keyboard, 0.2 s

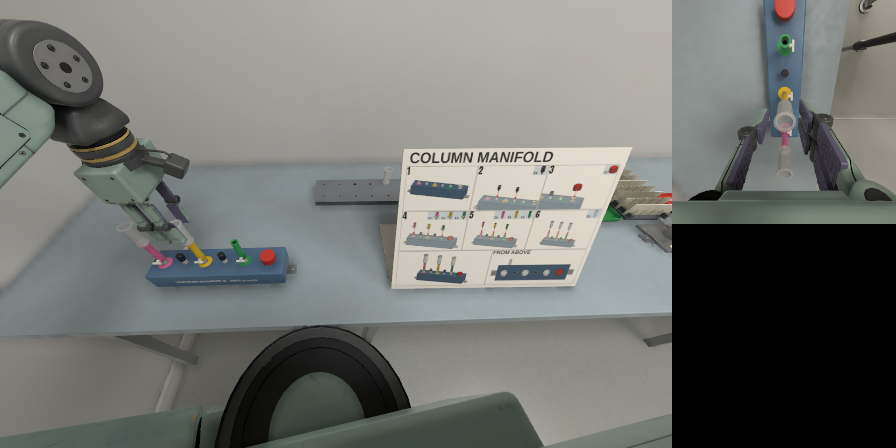R -293 312 263, 0 100 0, 3 0 -100, 39. Base. Head -10 50. Camera 487, 0 76 65, 100 0 0

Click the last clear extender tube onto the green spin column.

> r17
